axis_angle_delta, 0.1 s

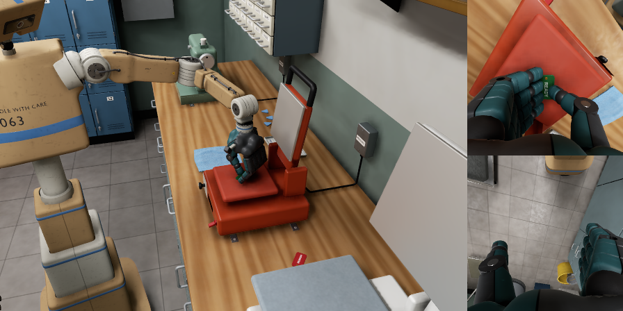R 662 -241 214, 0 0 -100, 0 100 0, 156, tips 0 -96 181, 43 93 184, 14 93 184, -14 93 184, -43 93 184. L 371 668 167, 1 0 -100, -87 -50 -1, 9, tips 0 20 180, 43 -15 184, 14 -15 184, -14 -15 184, -43 -15 184. Camera 1400 131 1002, -75 36 -55, 44 90 -1

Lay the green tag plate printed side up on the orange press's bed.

right position: 0.0 0.0 0.0; rotation: 0.78 -0.62 0.00 0.1
left position: 0.0 0.0 -0.5; rotation: 0.95 -0.13 0.27 0.1; gripper: 0.0; thumb: 0.0 -2.1 -1.0; index: 0.0 0.9 -0.4; middle: 0.0 0.9 -0.4; ring: 0.0 0.9 -0.4; little: 0.0 0.9 -0.4
